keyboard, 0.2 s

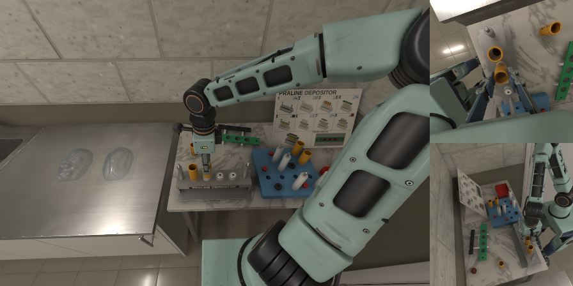R -30 479 331, 0 100 0, -3 0 100, 35. Base. Camera 647, 0 74 68, 100 0 0

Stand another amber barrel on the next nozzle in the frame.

> f5 w1 q1 j1 x8
